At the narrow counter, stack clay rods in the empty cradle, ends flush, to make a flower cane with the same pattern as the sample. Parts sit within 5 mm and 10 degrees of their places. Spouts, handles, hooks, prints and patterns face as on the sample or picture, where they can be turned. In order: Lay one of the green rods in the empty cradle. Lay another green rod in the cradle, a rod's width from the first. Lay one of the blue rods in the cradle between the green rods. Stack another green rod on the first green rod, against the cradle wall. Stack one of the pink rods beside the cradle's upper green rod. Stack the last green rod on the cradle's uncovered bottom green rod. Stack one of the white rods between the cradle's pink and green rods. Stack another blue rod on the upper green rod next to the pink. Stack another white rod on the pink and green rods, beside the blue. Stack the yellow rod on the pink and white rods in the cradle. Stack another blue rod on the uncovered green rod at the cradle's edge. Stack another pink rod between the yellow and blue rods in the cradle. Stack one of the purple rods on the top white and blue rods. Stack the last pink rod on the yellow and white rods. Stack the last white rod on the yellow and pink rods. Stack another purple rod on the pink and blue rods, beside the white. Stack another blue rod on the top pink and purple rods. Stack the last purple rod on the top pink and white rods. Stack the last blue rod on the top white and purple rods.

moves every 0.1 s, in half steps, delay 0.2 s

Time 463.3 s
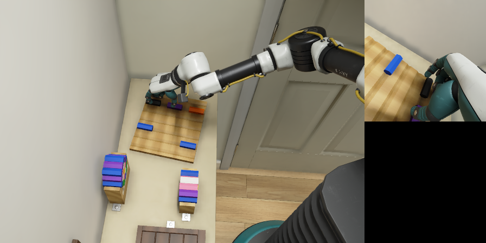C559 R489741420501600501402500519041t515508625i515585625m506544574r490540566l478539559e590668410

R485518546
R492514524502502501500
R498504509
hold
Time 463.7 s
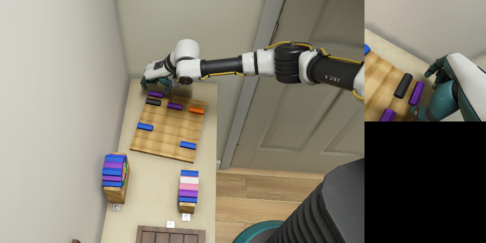C559 R484746436501600502402501521041t515508625i515585625m506544574r490540566l478539559e579673402

hold
hold
R502512497
R504530495t500504500i500495500
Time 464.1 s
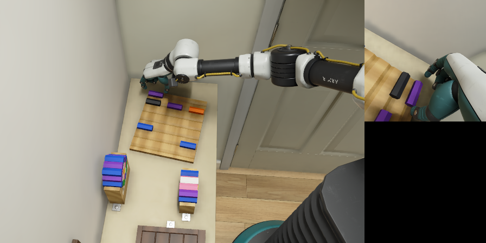C559 R483747437501600502402500521041t515508625i515585625m506544574r490540566l478539559e577673401

R504532495
R502522497i500495500
R502508497t500503500i500495500
R504502495t500503500i500495500
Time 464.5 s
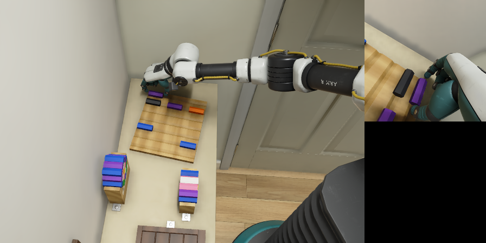C559 R484752437501600502402500521037t515511625i515582625m506544574r490540566l478539559e575676397

Rt500503500i500495500
R502494497t500501500i500498500
R502484497t501506499i501494499m500500498r500500498l501500499
R504470495t501507499m500500497r500500497l501500497
